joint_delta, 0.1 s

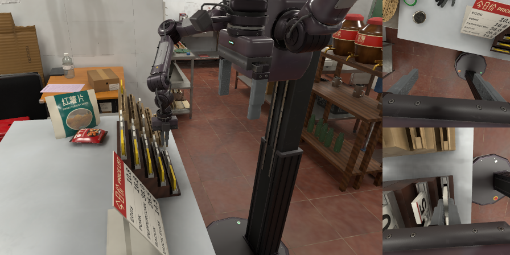R joints 69 42 -113 98 -54 -20 59, 380 -190 90, 0 0 -100, -99 11 0, 7. L joints -3 138 0 101 -75 46 109, 405 453 547, 0 0 -100, 0 -100 0, 110. Torso joints 936. Base. Camera 664 895 743, -31 -83 -46, -94 34 3

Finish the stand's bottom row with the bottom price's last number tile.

R504494487495511504501493 L499498500501501498501500 T501 B500500500
